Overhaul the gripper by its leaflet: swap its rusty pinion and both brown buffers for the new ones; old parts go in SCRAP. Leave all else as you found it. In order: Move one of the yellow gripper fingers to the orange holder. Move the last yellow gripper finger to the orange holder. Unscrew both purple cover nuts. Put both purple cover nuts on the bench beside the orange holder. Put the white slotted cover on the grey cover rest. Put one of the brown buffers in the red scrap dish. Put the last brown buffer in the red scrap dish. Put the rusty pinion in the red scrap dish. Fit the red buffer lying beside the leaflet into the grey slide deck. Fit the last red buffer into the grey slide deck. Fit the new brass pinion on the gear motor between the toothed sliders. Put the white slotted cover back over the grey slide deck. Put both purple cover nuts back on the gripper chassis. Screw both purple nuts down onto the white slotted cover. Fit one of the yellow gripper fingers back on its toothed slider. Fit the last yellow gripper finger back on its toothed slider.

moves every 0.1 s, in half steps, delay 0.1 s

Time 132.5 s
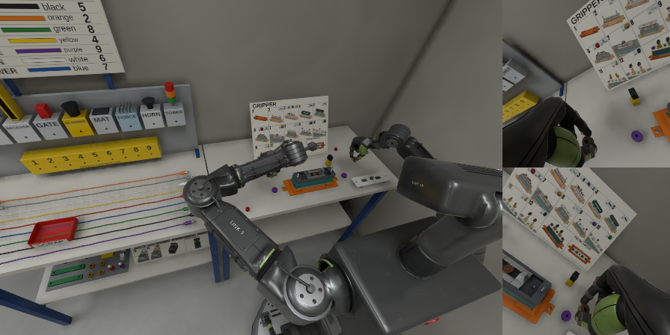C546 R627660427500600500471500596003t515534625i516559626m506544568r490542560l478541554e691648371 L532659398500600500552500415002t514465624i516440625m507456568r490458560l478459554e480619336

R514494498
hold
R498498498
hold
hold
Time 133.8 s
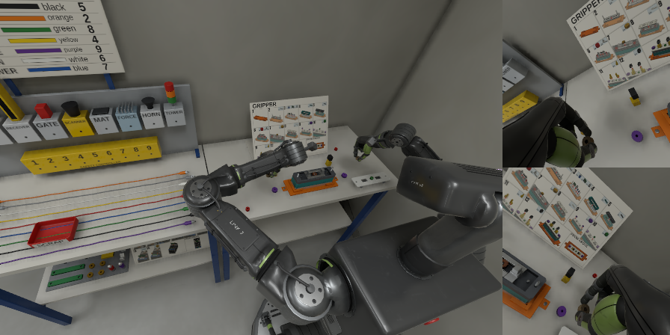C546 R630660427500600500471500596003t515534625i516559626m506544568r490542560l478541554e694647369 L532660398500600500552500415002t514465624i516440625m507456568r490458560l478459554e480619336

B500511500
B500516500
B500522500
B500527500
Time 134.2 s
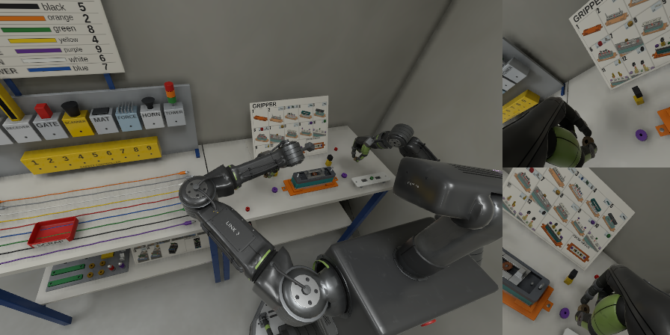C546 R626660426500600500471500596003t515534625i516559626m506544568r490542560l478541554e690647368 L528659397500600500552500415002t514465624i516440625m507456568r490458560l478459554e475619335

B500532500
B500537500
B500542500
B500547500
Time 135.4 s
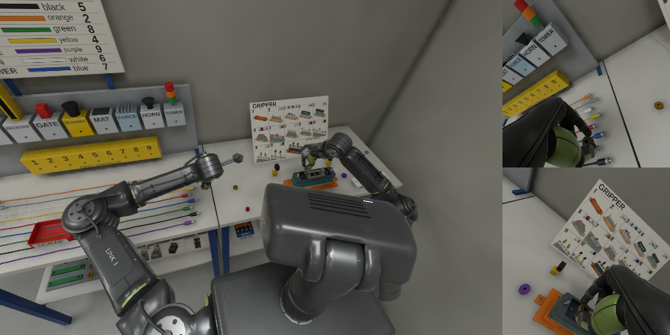C546 R565659408500600500471500596003t515534625i516559626m506544568r490542560l478541554e630647350 L467660379500600500552500415002t514465624i516440625m507456568r490458560l478459554e415619317

B500572500
B500572500
B500572500
B500573500
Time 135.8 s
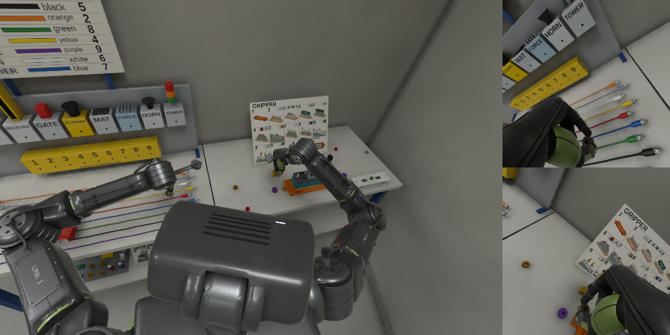C546 R535659399500600500471500596003t515534625i516559626m506544568r490542560l478541554e600647341 L437660370500600500552500415002t514465624i516440625m507456568r490458560l478459554e385619308

B500572500
B500571500
B500569500
B500568500
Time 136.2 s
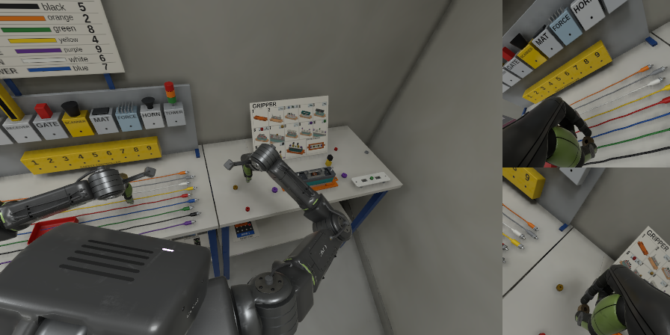C546 R505659390500600500471500596003t515534625i516559626m506544568r490542560l478541554e570647332 L407660361500600500552500415002t514465624i516440625m507456568r490458560l478459554e355619299

B500566500
B500563500
B500559500
B500556500
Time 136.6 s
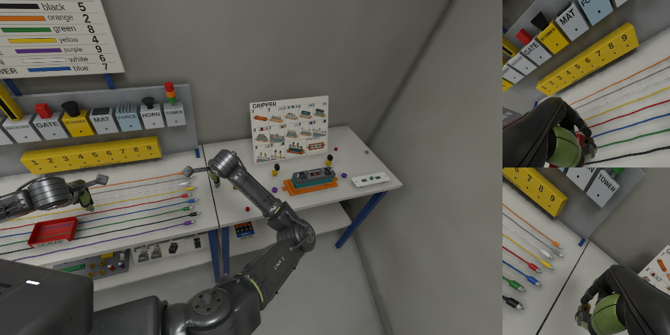C546 R477659382500600500471500596003t515534625i516559626m506544568r490542560l478541554e542647324 L379660353500600500552500415002t514465624i516440625m507456568r490458560l478459554e328619291

B500552500
B500549500
B500545500
B500539500
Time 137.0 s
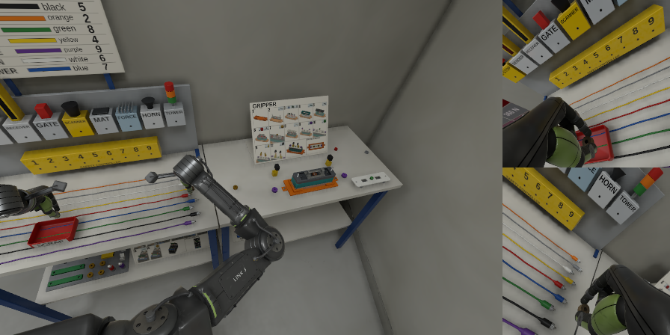C546 R455659375500600500471500596003t515534625i516559626m506544568r490542560l478541554e520647317 L357660346500600500552500415002t514465624i516440625m507456568r490458560l478459554e305619285

B500534500
B500529500
B500524500
B500519500
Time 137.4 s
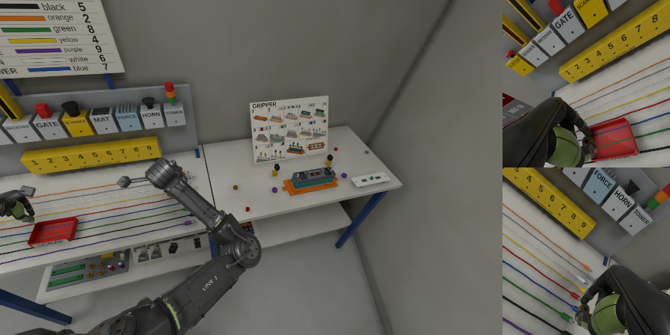C546 R440659370500600500471500596003t515534625i516559626m506544568r490542560l478541554e505647313 L342660341500600500552500415002t514465624i516440625m507456568r490458560l478459554e290619280

B500514500
B500508500
hold
hold
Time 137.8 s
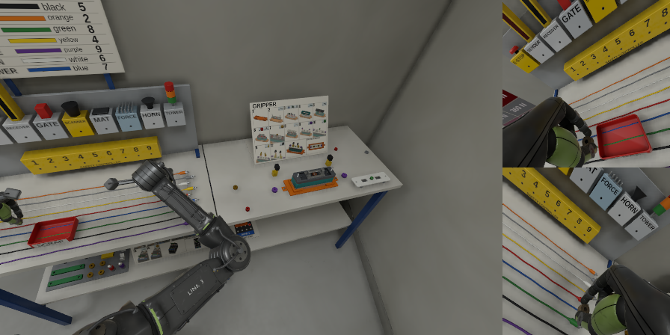C546 R434659369500600500471500596003t515534625i516559626m506544568r490542560l478541554e499647311 L335660340500600500552500415002t514465624i516440625m507456568r490458560l478459554e284619278

L498502502500508500500
L487508504500518500500
L473518508500532500500
L462526513500546500500
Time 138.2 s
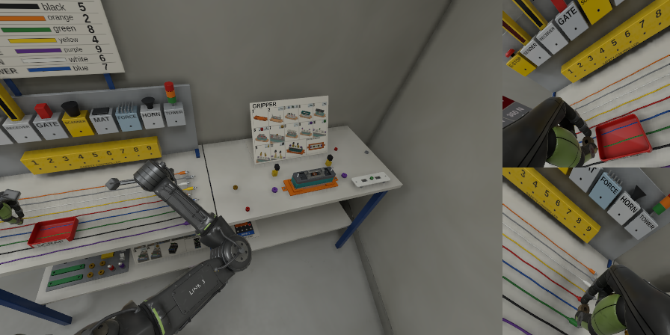C546 R435660369500600500471500596003t515534625i516559626m506544568r490542560l478541554e499647311 L336660340500600500549500413002t514465624i516440625m507456568r490458560l478459554e283620277

L457536516502552500500
L461544515502550500500
L474554510500536500500t502495498
L485560506500520498500t502494498i501504499
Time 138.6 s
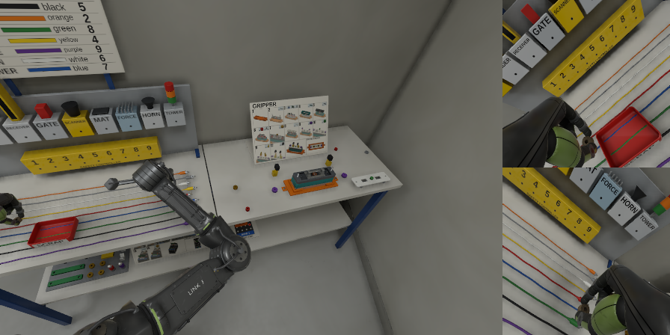C546 R434659369500600500471500596003t515534625i516559626m506544568r490542560l478541554e499647311 L327668344499600500513500401002t514465624i516440625m507456568r490458560l478459554e275625267

L494550501502510498500t502494498i501505499m500500499r500500499l500500499e494518489
L496530497t501495499
L501510496500500500500t500497499i500504499
L500500498l501500500
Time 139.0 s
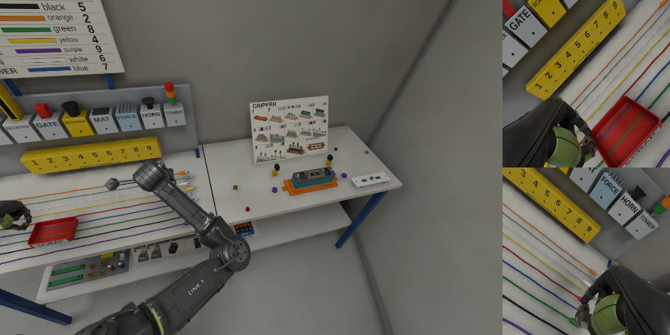C546 R434660369500600500471500596003t515534625i516559626m506544568r490542560l478541554e499648311 L325679345500600500503500400001t516464623i516440626m507456567r490458560l478459554e273630264

Lm500500501r500500501l501500501
hold
L500500498
L504512499
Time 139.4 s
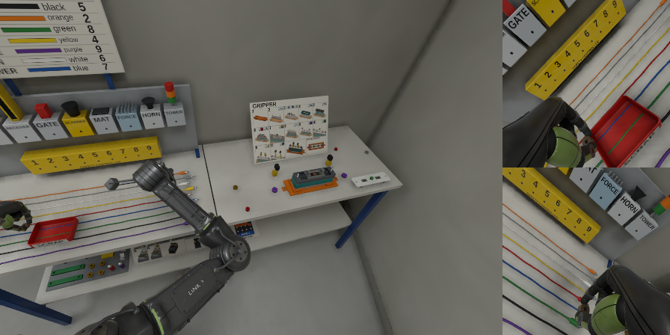C546 R434659369500600500471500596003t515534625i516559626m506544568r490542560l478541554e499648311 L325679345500600500503500400002t515465624i516440626m507456567r490458560l479459554e273630264

L508526501
L512548504
L513560506
L510556503
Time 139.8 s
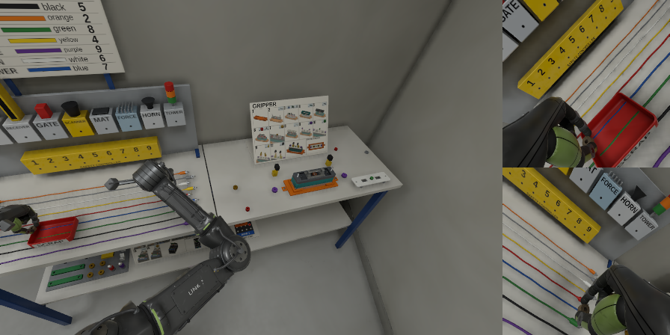C546 R434659369500600500471500596003t515534625i516559626m506544568r490542560l478541554e499648311 L327688346500600499503499400002t515465624i516440626m507456568r490458560l479459555e275633266

L504542499
L503526496
R497498495 L500514498t500497499i501503499
R485498494 Lt500499500i500501500
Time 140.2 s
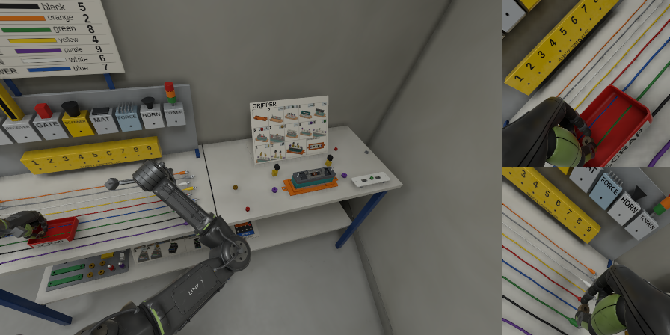C546 R434659369500600500471500596003t515534625i516559626m506544568r490542560l478541554e499648311 L328696346500600500503500400002t515465624i516440626m507456568r490458560l479459555e276638267

R467500493500498500500 Lt500501500i500499500
R437504489500494500500 Lt500503500i499497500
R412506481500492500500 L498496498t500503500i499497500
R396508477500492498500 L498488498
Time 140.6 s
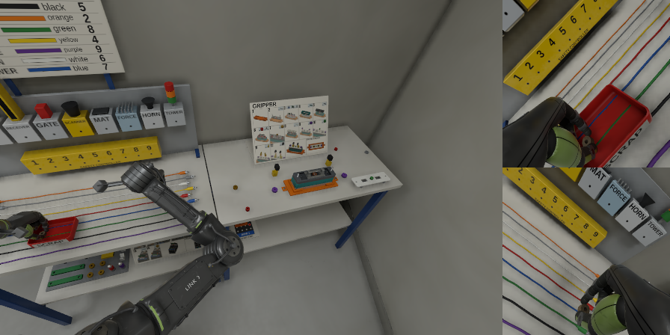C546 R424661367500600499469500595003t515534625i516559626m506544568r490542560l478541554e494649315 L328696346500600500503500400005t515467624i515438626m507456568r490458560l479459555e276639267

R390506476502492498500 L498474498t500502500i500498500m500500502r500500502l500500502
R390508478502490500500 L498452498m500501504
R392508478500490500500 L495434495t500502501l500500502e491462495
R392508476500490500500 L480428487500496500500m499501503r499500502l500500502
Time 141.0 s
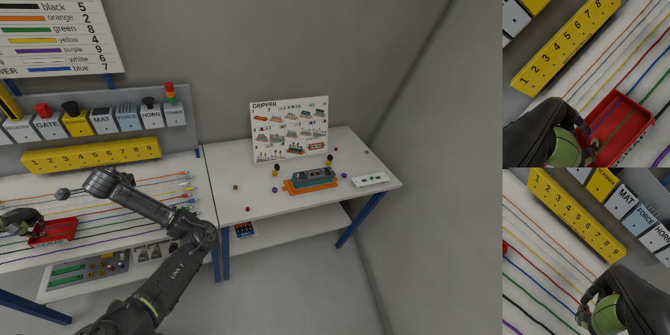C546 R401663362500600500462500593003t515534625i516559626m506544568r490542560l478541554e476653324 L328689346500600500503500400008t515469624i515436626m507456571r490458562l479460556e276636267

R390508476502490500500 L461432478500492500500m499500502
R390510476502492500500 L444442468500490500500m500500502r500500502
R390508476500492502500 L427446461500488500500l500501501
R392508478500490502500e414492508 L421450458500486500500
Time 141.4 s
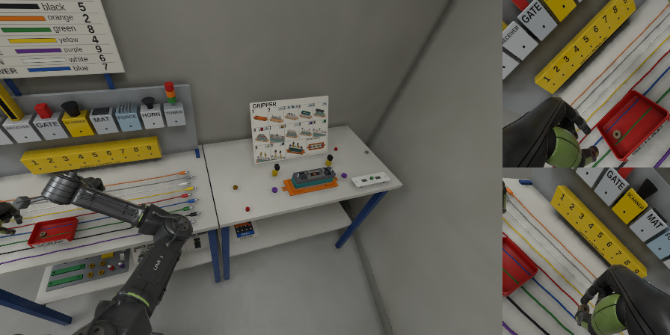C546 R377665357500600500456500590003t515534625i516559626m506544568r490542560l478541554e456654328 L318676341500600500509500400009t515470625i515435626m506457573r490458564l479460558e271629260

R394508478502490500500e417486504 L419450458500484500500r500501501
R398510479502492500500e424472505 L421450458500484500500l500501501
R406518480502492502500e431478500 L422450456500486500500r500501501
R431536486502494502500t500507498i501494498e451504491 L427452459498486500500
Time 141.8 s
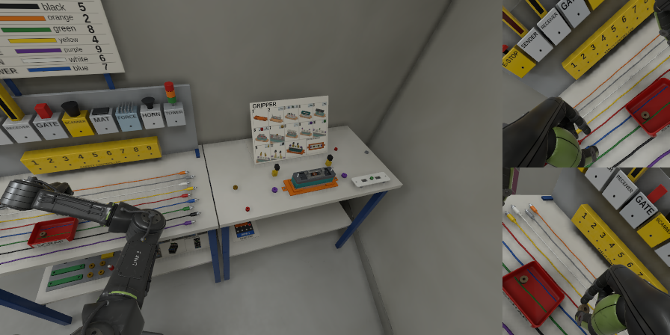C546 R353668353501600500450500587003t515534625i516559626m506544568r490542560l478541554e438650330 L300665332500600501521501402009t515470625i515435626m507457574r490459565l478461559e265625245

R457552490i501493498m500500499e472524486 L436456464498488502500l501500500
R482552495500498502500t500508498i501492498m500500498r500500499l501500499e492526489 L455468475500492502500
R498536500t501507498i501493498r500500498e503518494 L474482484500494500500
R506516501t501505499i501495499r500500499 L489490492
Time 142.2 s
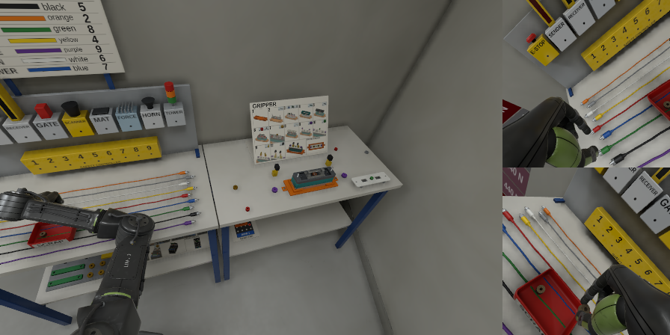C546 R344678351500600500448500585002t514534624i516559626m507544567r490542560l479541554e430653328 L287658325500600501528501404009t515470625i515435626m507457574r490460566l479461559e263622234

R504504499m500500501
Rr500500501l500500501
hold
hold
hold
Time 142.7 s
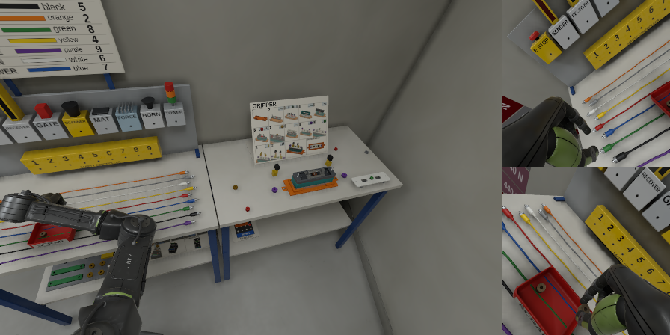C546 R344679351500600500448500585003t514534624i516559626m507544567r490542560l479541554e431654327 L286657324500600500529500404009t515470625i515435626m507457574r490460566l479461559e263622232

L504498499
R504496499
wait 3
R502512498
R500530498
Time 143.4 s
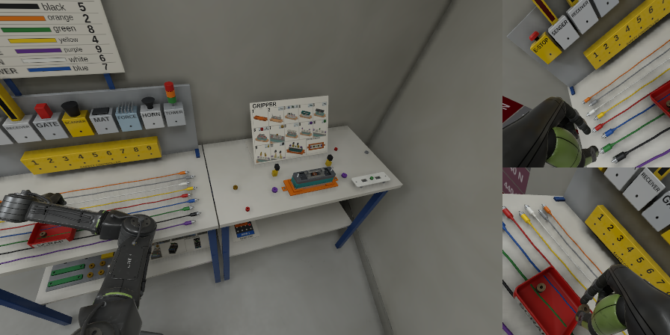C546 R345679351500600500448500585003t514534624i516559626m507544567r490542560l479541554e431654327 L287657324500600500529500404009t515470625i515435626m507457574r490460566l479461559e263622232

R500550498
R500562498
R500558498500500498500
R502542498
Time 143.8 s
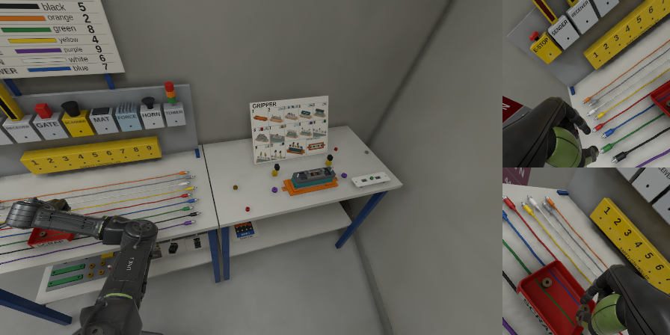C546 R344689351500600500448500585003t514534624i516559626m507544567r490542560l479541554e432659325 L287657324500600500529500404009t515470625i515435626m507457574r490460566l479461559e263622232

R502524498502500500500
R502514498t501504499i500496499
Rt500501500i500499500
R502498498t500499500i500501500
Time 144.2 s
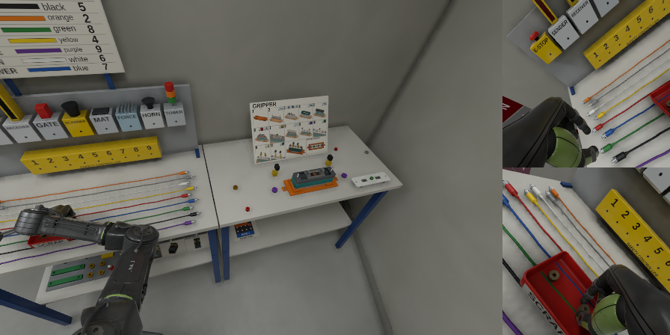C546 R344696351501600500448500585003t514534624i516559626m507544567r490542560l479541554e433662324 L287657324500600500529500404009t515470625i515435626m507457574r490460566l479461559e263622232

Rt500497500i500503500
Rt500495500i500505500
hold
Rt500498500i499503500m500500502r500500502l500500502
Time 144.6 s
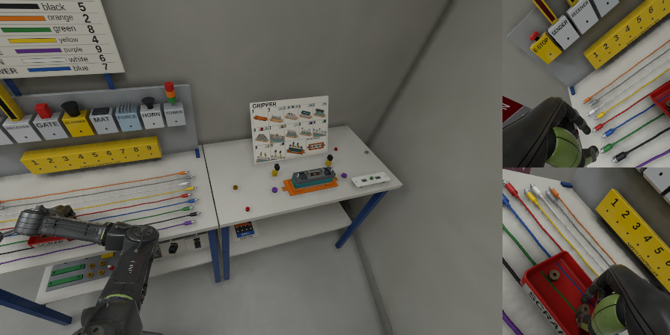C546 R344697351500600500448500585007t514531625i516562626m507544567r490542560l479541554e433662324 L287657324500600500529500404009t515470625i515435626m507457574r490460566l479461559e263622232

Rt501500500r500498503l500498503
Ri499500499m500501503r500499505l500499504
Rm500500502r500499503l501499503
Rm500500502l500500502
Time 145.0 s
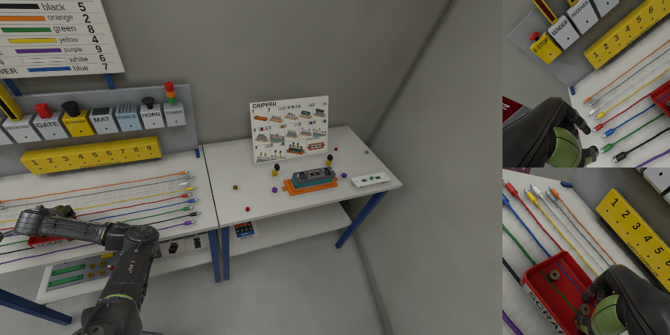C546 R344697351500600500448500585011t514529625i515565626m507544569r490540563l478539557e433662324 L287657324500600500529500404009t515470625i515435626m507457574r490460566l479461559e263622232

Rm500500502r500500502
R502496498m499500502l500500501
R502486498
R502470498m500500502
R500444498
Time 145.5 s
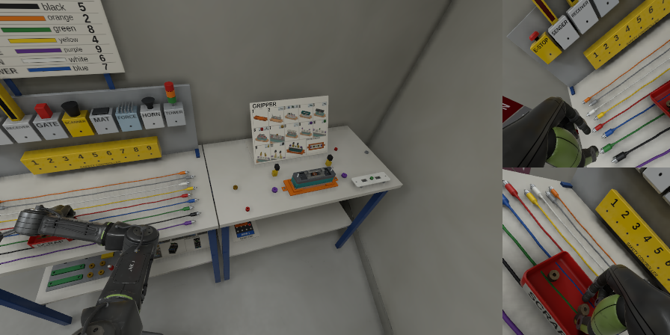C546 R344696351500600500448500585010t515529625i515565625m506544572r490540566l479539559e433662324 L287657324500600500529500404009t515470625i515435626m507457574r490460566l479461559e263622232

R500422498m500500501e487458516
R500404498i500499500m500499501e485448520
R502394498e481446517
R502394498e480446515
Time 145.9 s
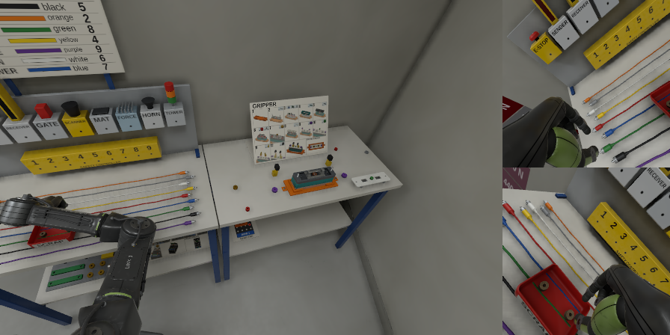C546 R344680351500600501448500585010t515529625i515565625m506544574r490540566l479539560e431654327 L287657325500600500529500404009t515470625i515435626m507457574r490460566l479461559e263622232

R502398500e484436516
R502426498e494436515
R502454498e497454510
R502478498
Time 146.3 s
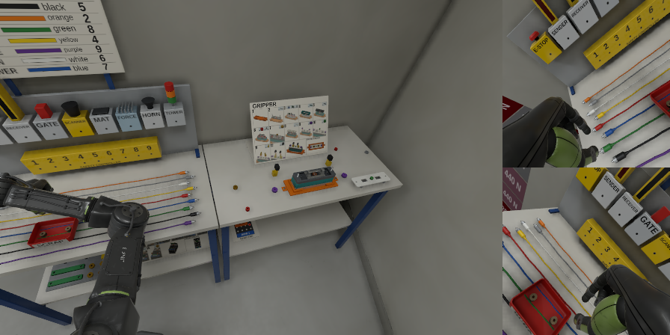C546 R344660351501600501448500585009t515529625i515564625m506543574r490540566l479539560e428641330 L287657324500600500529500404009t515470625i515435626m507457574r490460566l479461559e263622232

hold
hold
hold
hold
B500495500
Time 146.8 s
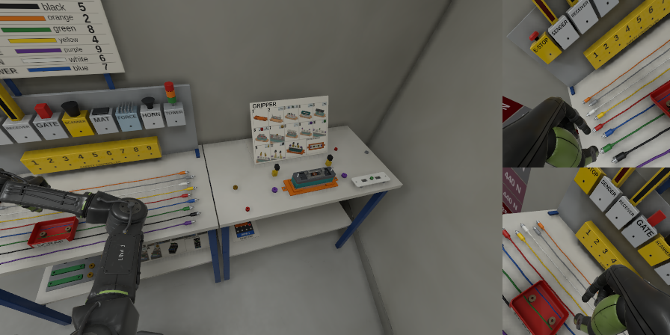C546 R344658350501600501448500585009t515529625i515564625m506543574r490540566l479539560e428639331 L287657324500600500529500404009t515470625i515435626m507457574r490460566l479461559e263622232

B500489500
B500483500
L510494501 B500477500
B500471500
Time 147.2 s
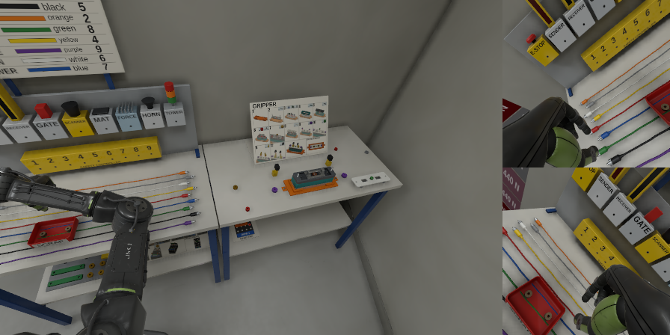C546 R349658352501600501448500585009t515529625i515564625m506543574r490540566l479539560e432639332 L292657326501600500529500404009t515470625i515435626m507457574r490460566l479461559e267622234

B501467500
B501462500
R502498500 B500457501
B500452501
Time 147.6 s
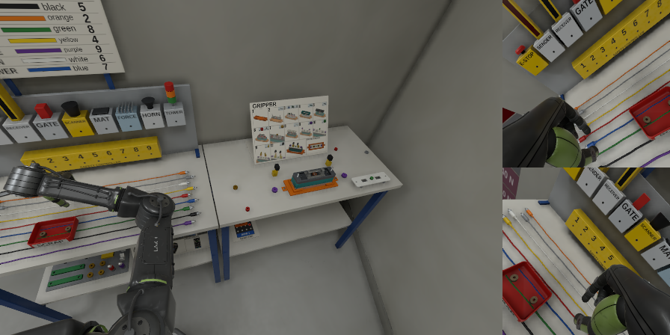C546 R363658357501600501448500585009t515529625i515564625m506543574r490540566l479539560e446639336 L306657331501600500529500404009t515470625i515435626m507457574r490460566l479461559e280622238

R504496499500500502500 B501447500
B501444500
R504500501 B500440500
B500437500
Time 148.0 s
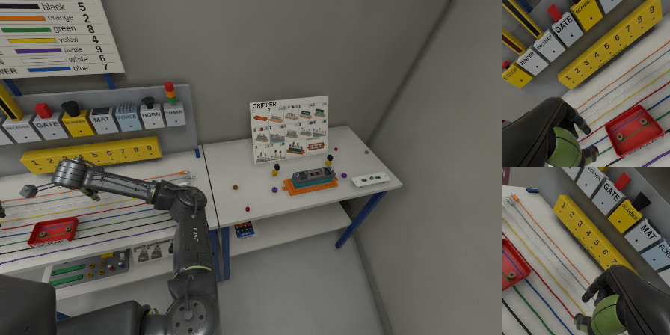C546 R386658364500600500447500585009t515529625i515564625m506543574r490540566l479539560e467639343 L329657337500600500529500404009t515470625i515435626m507457574r490460566l479461559e302622245

B501434501
B501432501
B501429500
B501429500
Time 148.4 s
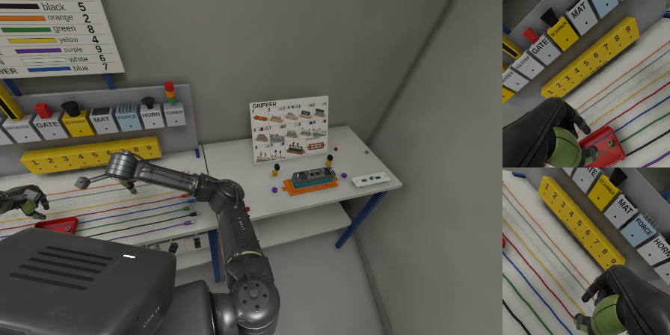C546 R414658372500600500447500585009t515529625i515564625m506543574r490540566l479539560e494639352 L357657346501600500529500404009t515470625i515435626m507457574r490460566l479461559e329622253

B501428501
B500426501
B500426500
B501427500
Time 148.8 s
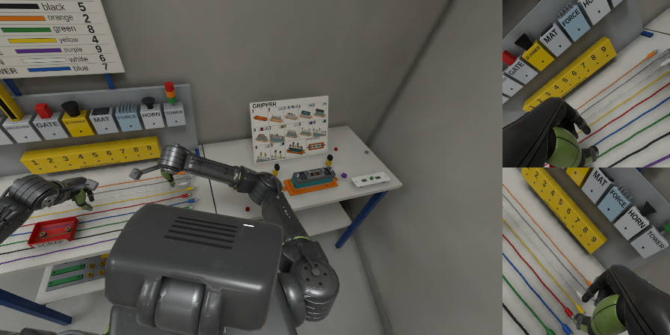C546 R444658381500600500447500585009t515529625i515564625m506543574r490540566l479539560e524639361 L387657355501600500529500404009t515470625i515435626m507457574r490460566l479461559e360622262

B501427500
B501429501
B501431501
B500433500
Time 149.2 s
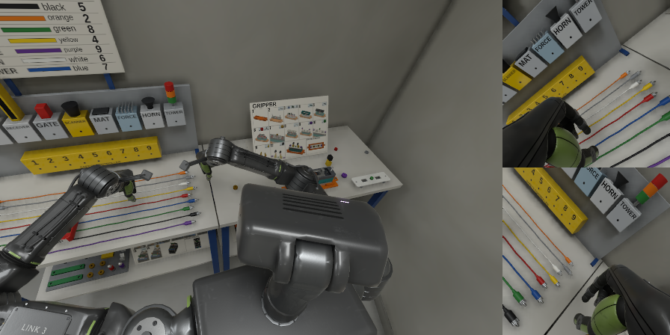C546 R474658391500600500447500585009t515529625i515564625m506543574r490540566l479539560e554639371 L417657365500600500529500404009t515470625i515435626m507457574r490460566l479461559e390622271

B500435500
B501438500
B501441501
B500445500
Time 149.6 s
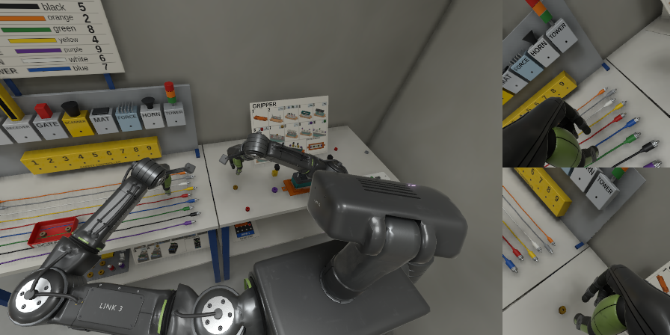C546 R501658399500600500447500585009t515529625i515564625m506543574r490540566l479539560e582639379 L444657373500600500530500404009t515470625i515435626m507457574r490460566l479461559e417622279

B500450500
B501454500
B501458501
B500464501
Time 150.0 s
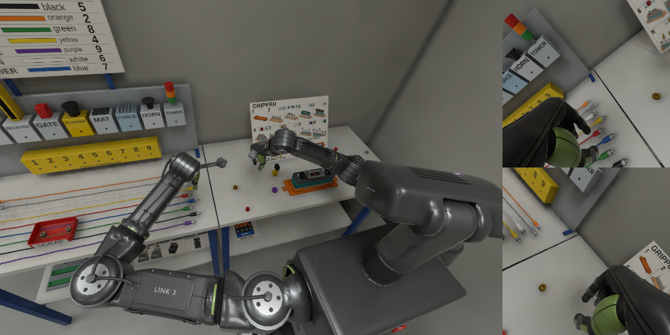C546 R521658406500600500447500585009t515529625i515564625m506543574r490540566l479539560e603639386 L464657379500600500530500404009t515470625i515435626m507457574r490460566l479461559e439622286

B500469500
B500474500
B500480500
B500486500
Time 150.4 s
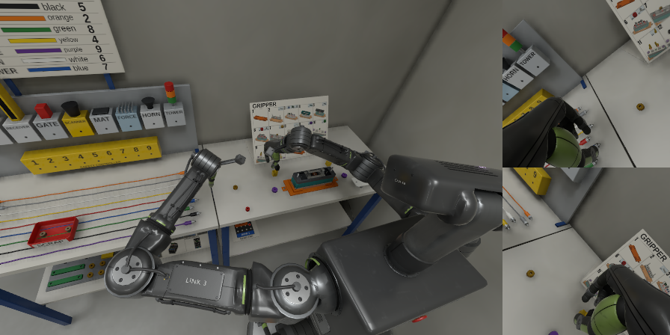C546 R534658409500600500447500585009t515529625i515564625m506543574r490540566l479539560e616639390 L477657383500600500530500405009t515470625i515435626m507457574r490460566l479461559e452622290

B500491500
hold
hold
hold
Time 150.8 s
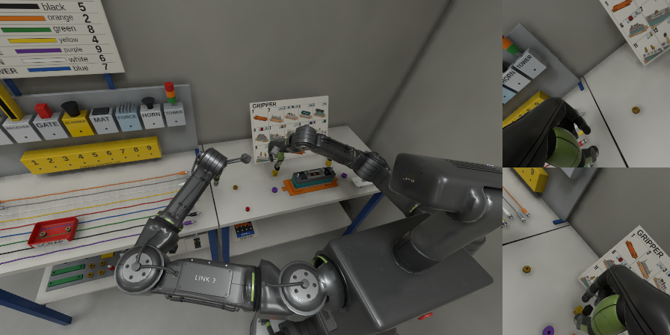C546 R537658410500600500447500585009t515529625i515564625m506543574r490540566l479539560e620639391 L480657384500600500530500405009t515470625i515435626m507457574r490460566l479461559e456622291

hold
hold
hold
R516498500 L516498502500506500500
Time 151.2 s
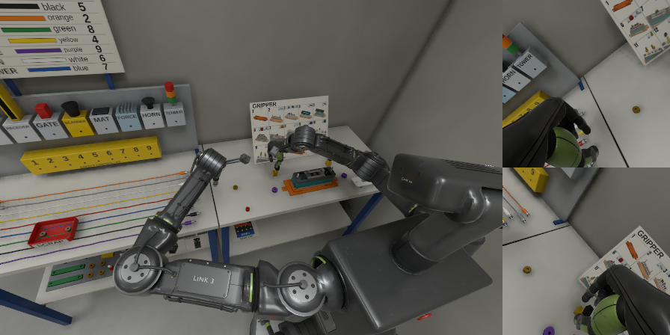C546 R536658410500600500447500585009t515529625i515564625m506543574r490540566l479539560e620639391 L479657384500600500530500405009t515470625i515435626m507457574r490460566l479461559e456622291

R532498505 L533500509500512500500
R559496511500502500500e559490513 L562502519500524502500
R583496516e583488514 L587504527498536502500
R600496521500504500500e590496509 L603506531498542502500
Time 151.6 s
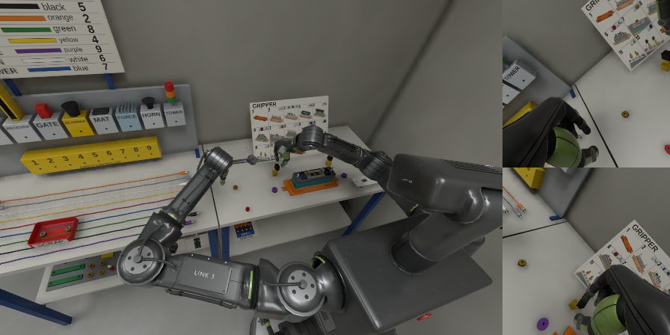C546 R545658412500600501448500585009t515529625i515564625m506543574r490540566l479539560e627639393 L488658387500600500516500401009t515470625i515435626m507457574r490460566l479461559e457622295

R604498519 L606506534498542502500
R604496519498502500500 L606506534498544500500
R602496519498504500500 L607506532498544500500e527502575
R604496519 L607508532500544500500e535496576
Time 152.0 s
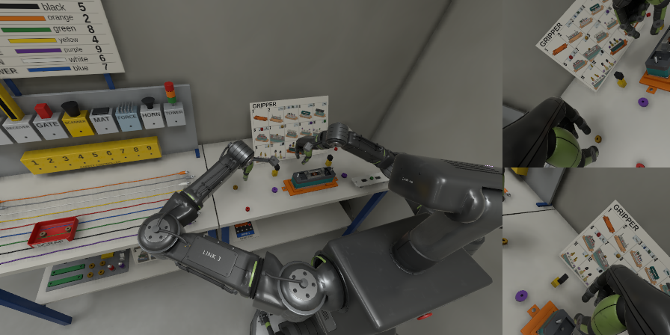C546 R567658417500600500450500586009t515529625i515564625m506543574r490540566l479539560e648640393 L511660395499600498484498401009t515470625i515435626m507457574r490460566l479461559e461623311

R606496520500502500500 L608506534500544500500
R606500520498502500500 L607508532498544502500
R604496519500504502500 L606504534500544500500
R604498519 L604506533500542500500
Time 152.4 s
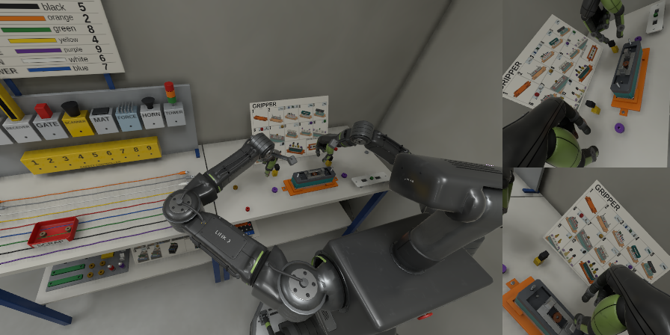C546 R590657422500600500451500587009t515529625i515564625m506543574r490540566l479539560e668641388 L534662402497600497452496412009t515470625i515435626m507457574r490460566l479461559e469623328

R604496519498502500500 L605506531498542500500
R604496519498504500500 L607508532498544500500
R604496519 L605508531500544500500e583504569
R604498519500504500500 L605506531500544502500
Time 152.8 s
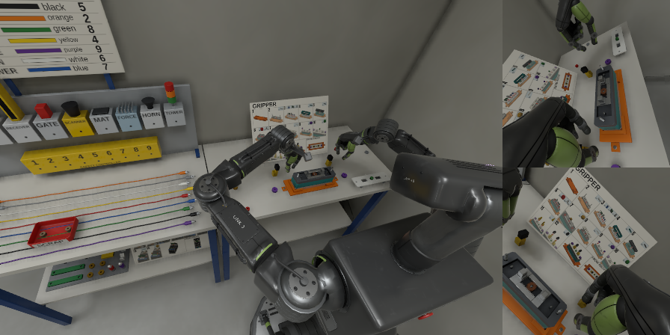C546 R613657427499600500454500589009t515529625i515564625m506543574r490540566l479539560e686640378 L557664411496600497426494433009t515470625i515435626m507457574r490460566l479461559e484625344

R603496517 L603506531500544502500
R595496516500502500500 L601508529500542500500
R585496514500502500500 L593512528500540500500
R559496511 L568524520500530500500
